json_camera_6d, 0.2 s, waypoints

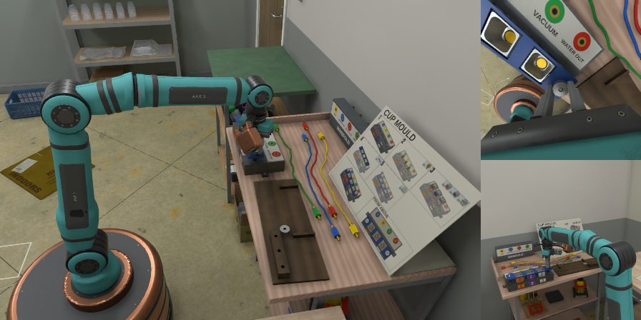R 54 -40 1215, 0 79 61, 91 26 -33, 27. Camera 1671, 0 -79 -61
{"arm": {"position": [0.054, -0.040, 1.215], "rotation": [0.420, -0.557, 0.717, 0.908, 0.255, -0.333], "gripper": 0.027}}

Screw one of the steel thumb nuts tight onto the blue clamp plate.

{"arm": {"position": [0.054, -0.040, 1.215], "rotation": [0.525, -0.521, 0.673, 0.851, 0.320, -0.416], "gripper": 0.000}}
